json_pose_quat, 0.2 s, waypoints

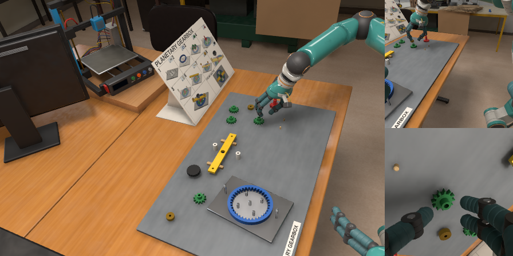R 550 -381 813, 39 -14 -91, 88 36 32, 29, tips 0 -26 146, 12 20 147, -12 20 147. L 374 170 958, -4 -96 -26, -100 5 -5, 126, tips 0 75 145, 12 -74 147, -12 -74 147. Base. Camera 634 577 1575, 15 -74 -65, -99 -10 -12
{"right": {"position": [0.550, -0.381, 0.813], "rotation": [0.205, 0.564, 0.798, 0.059], "gripper": 0.029, "thumb": [0.000, -0.026, 0.146], "index": [0.012, 0.020, 0.147], "middle": [-0.012, 0.020, 0.147]}, "left": {"position": [0.374, 0.170, 0.958], "rotation": [0.428, 0.535, -0.586, 0.432], "gripper": 0.126, "thumb": [0.000, 0.075, 0.145], "index": [0.012, -0.074, 0.147], "middle": [-0.012, -0.074, 0.147]}, "base": [0.000, 0.000, 0.000]}

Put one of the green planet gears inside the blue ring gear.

{"right": {"position": [0.549, -0.385, 0.810], "rotation": [0.204, 0.564, 0.798, 0.058], "gripper": 0.023, "thumb": [0.000, -0.023, 0.145], "index": [0.012, 0.017, 0.145], "middle": [-0.012, 0.017, 0.145]}}
